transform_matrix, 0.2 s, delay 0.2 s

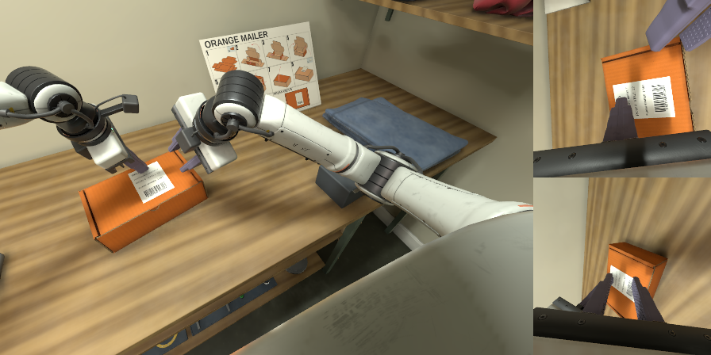R 549 -17 954, 57 40 -72, -73 -17 -66, 40. L 624 83 898, 33 -14 -93, -93 -21 -30, 0. Base. Head -26 49. Camera 141 -34 1296, 59 -29 -75, -44 -90 0
right matrix: 0.384 -0.728 0.568 0.549 -0.903 -0.168 0.395 -0.017 -0.192 -0.665 -0.722 0.954; gripper: 0.040
left matrix: 0.156 -0.931 0.331 0.624 -0.968 -0.211 -0.137 0.083 0.197 -0.299 -0.934 0.898; gripper: 0.000
base: 0.000 0.000 0.000
head: -0.451 0.851

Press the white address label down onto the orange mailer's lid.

right matrix: 0.370 -0.774 0.513 0.582 -0.906 -0.180 0.383 -0.095 -0.204 -0.607 -0.768 0.982
left matrix: 0.156 -0.930 0.332 0.594 -0.968 -0.211 -0.138 0.077 0.198 -0.300 -0.933 0.895; gripper: 0.001
